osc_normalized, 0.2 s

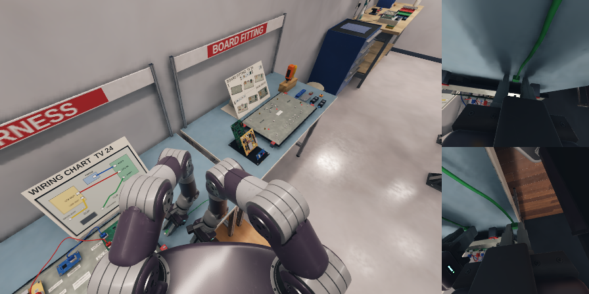R 201 115 48, -44 49 -75, -75 -67 0, 12. L 279 243 18, -48 51 -71, -73 -68 0, 27. Base. Camera 21 0 906, 65 -1 -76, -1 -100 0

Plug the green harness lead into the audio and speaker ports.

[0.000, 0.000, 0.000, 0.000, 0.000, 0.000, 0.99, 0.000, 0.000, 0.000, 0.000, -0.005, 0.001, 0.42, 0.000, 0.000, 0.000]
